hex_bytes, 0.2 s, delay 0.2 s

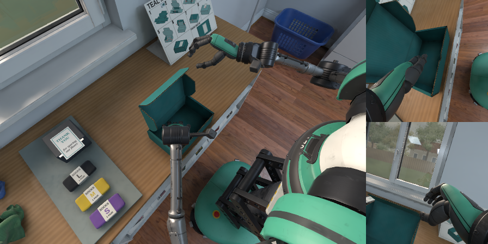R 57 465 478, -75 67 -2, -59 -64 49, 30, tips 15 24 124, 21 69 125, 4 69 125, -13 70 122, -28 72 109. L 6 676 248, 2 96 -26, 8 -26 -96, 25, tips 55 -104 74, 27 -144 97, 5 -144 111, -18 -145 97, -40 -123 85. Base. Camera 1545, 3 89 46, 100 -3 0

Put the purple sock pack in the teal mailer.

800800800800800800B058008008008008008008008008008008008008008008007ED8E28179598077BFB5580080080080080080080980F810800800800800800800800800800
